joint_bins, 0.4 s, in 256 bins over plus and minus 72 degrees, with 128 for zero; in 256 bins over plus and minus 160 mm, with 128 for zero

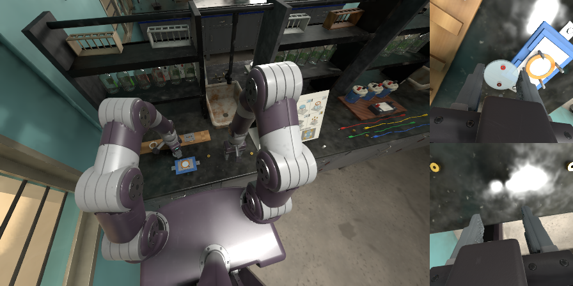R joints 0 12 29 126 -1 14 1, 323 -190 114, 0 0 -100, 0 -100 0, 58. L joints -14 31 30 92 -1 26 -52, 441 97 67, 0 1 -100, -92 -39 -1, 49. Torso joints 795. Base. Camera 10 -18 778, 52 -13 -84, -24 -97 0

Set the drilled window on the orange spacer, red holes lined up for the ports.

128 128 128 128 128 128 128 156 116 119 135 141 129 117 104 122 128 128 128 128
